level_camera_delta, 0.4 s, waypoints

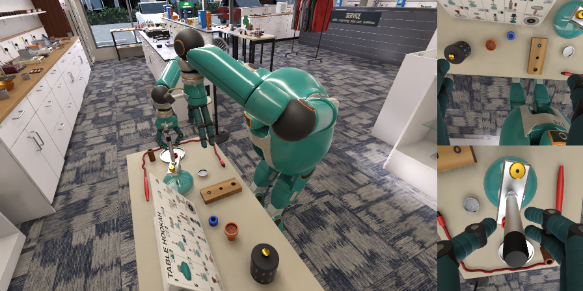R -238 534 772, -1 100 0, -97 -1 -25, 31, tips 0 -24 145, 12 24 146, -12 24 146. L -73 325 544, 0 100 0, -40 0 92, 126, tips 0 75 145, 12 -74 147, -12 -74 147. Base. Camera 818, -2 58 81, 100 4 0

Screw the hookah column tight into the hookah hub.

R497500501501390500499t500500500i500500500m500500500 L500500500 B500500500
